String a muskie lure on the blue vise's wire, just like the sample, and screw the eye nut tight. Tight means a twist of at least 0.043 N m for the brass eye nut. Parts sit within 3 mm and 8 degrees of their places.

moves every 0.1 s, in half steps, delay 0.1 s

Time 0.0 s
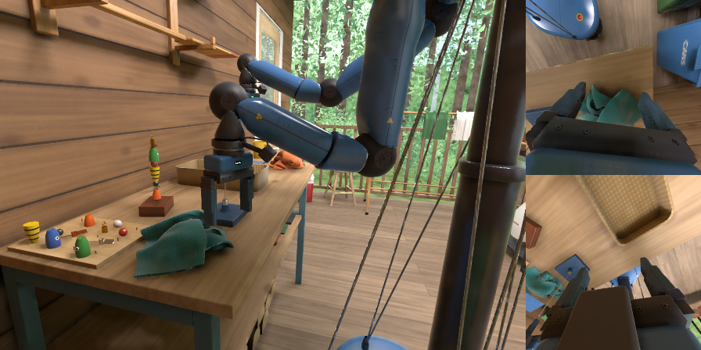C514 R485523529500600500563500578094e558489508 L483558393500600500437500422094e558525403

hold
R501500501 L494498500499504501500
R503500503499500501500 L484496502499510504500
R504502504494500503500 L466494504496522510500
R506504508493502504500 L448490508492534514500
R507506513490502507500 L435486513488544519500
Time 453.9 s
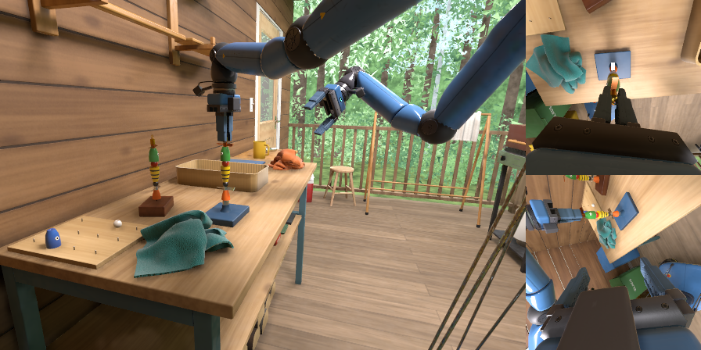C514 R539513484435562456543578546094e621513453 L471527466500600500554500584013e522470403

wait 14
L503500500500498500500
hold
hold
hold
hold
hold
hold
hold
hold
L501500501500502500500
hold
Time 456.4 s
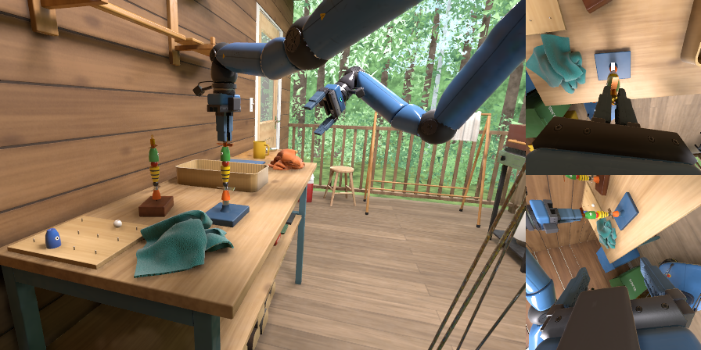C514 R539513484435562456543578546094e621513453 L471527466500600500554500584013e522470403

hold
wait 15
L503500500500498500500
hold
hold
hold
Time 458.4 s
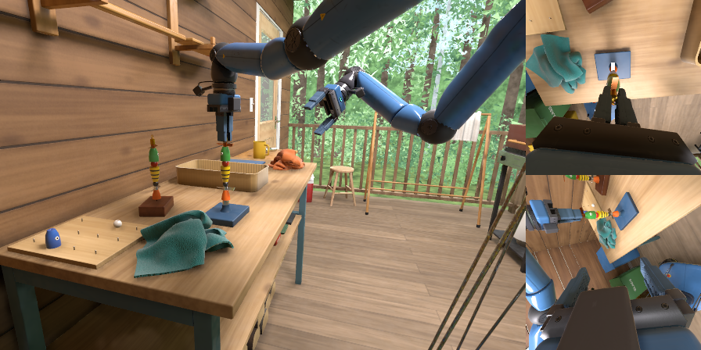C514 R539513484435562456543578546094e621513453 L471527466499600500554500584013e522471403

hold
hold
L501500501499502499500
hold
hold
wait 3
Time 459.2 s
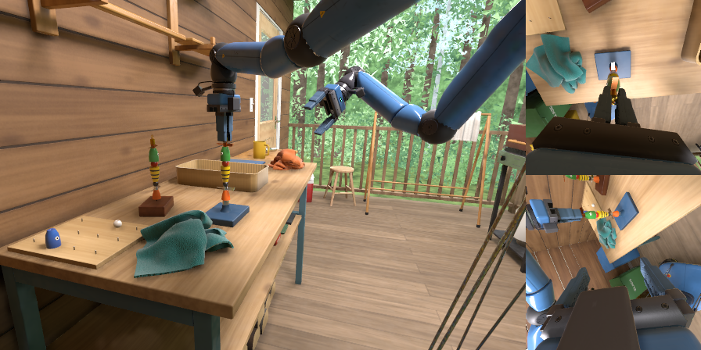C514 R539513484435562456543578546094e621513453 L471527466500600500554500584013e522469404

hold
hold
hold
hold
L501498501500498500500
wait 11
L501498501500502500500
hold
hold
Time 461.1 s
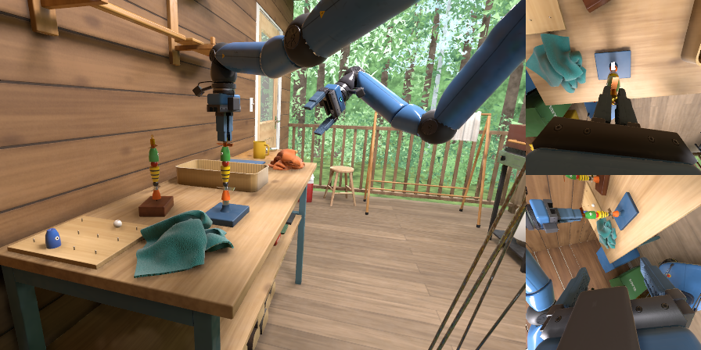C514 R539513484435562456543578546094e621513453 L471527465500600499554500584013e522469404

hold
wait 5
L501498501501498501500
hold
hold
L501500501500500500500
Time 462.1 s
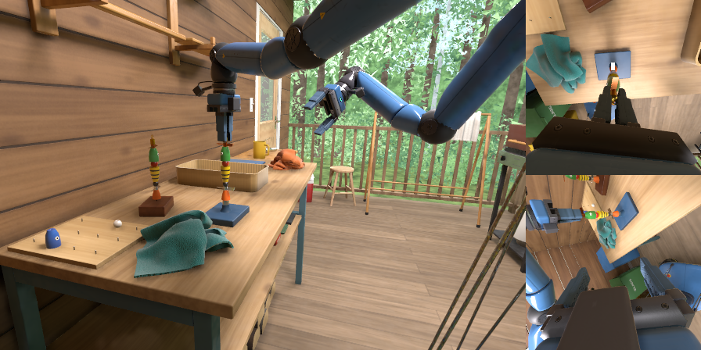C514 R539513484435562456543578546094e621513453 L471527466500600500554500584013e522470403

hold
hold
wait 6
L503498500500502500500
hold
hold
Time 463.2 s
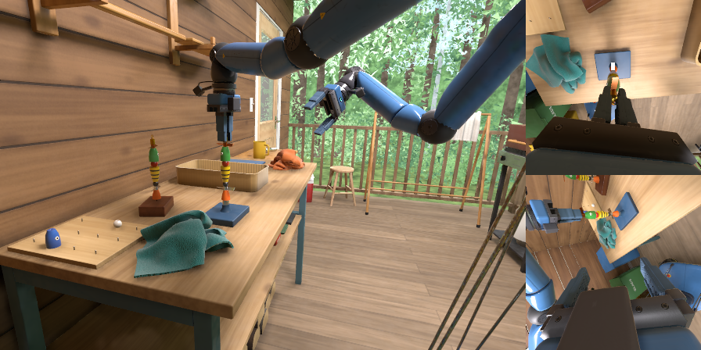C514 R539513484435562456543578546094e621513453 L471527466500600500554500584013e522470403

hold
hold
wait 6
L501500501500498500500
hold
hold
